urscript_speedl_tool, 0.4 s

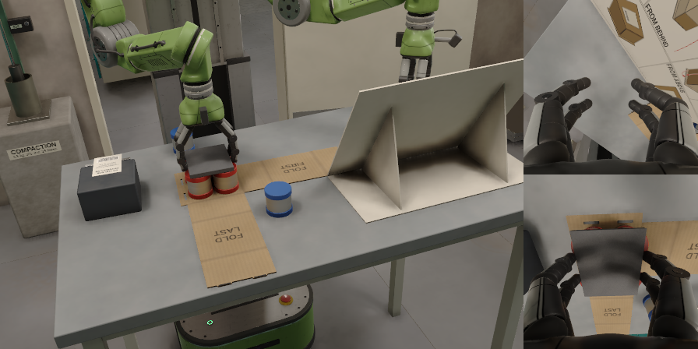R -162 561 1021, 0 100 0, 97 0 24, 95, tips 18 -58 149, 18 53 149, -18 53 149, -18 -56 148. L 321 495 1154, 0 100 0, -40 0 -92, 57, tips 19 36 146, 18 -36 146, -18 -37 146, -18 37 146. Base. Camera 635, -4 52 86, 100 8 0

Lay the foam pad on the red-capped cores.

speedl(in_tool([0.000, 0.001, 0.002, 0.00, 0.00, 0.00]), a=5) # right
rq_move(36) # right
set_thumb([0.000, -0.023, -0.004]) # right
set_index([0.000, 0.039, -0.004]) # right
set_middle([0.000, 0.037, -0.004]) # right
set_ring([0.000, -0.039, -0.004]) # right
speedl(in_tool([0.000, 0.000, 0.000, 0.00, 0.00, 0.00]), a=5) # left
rq_move(140) # left
set_thumb([0.000, 0.000, 0.000]) # left
set_index([0.000, 0.000, 0.000]) # left
set_middle([0.000, 0.000, 0.000]) # left
set_ring([0.000, 0.000, 0.000]) # left
set_base([0.000, 0.000, 0.000])
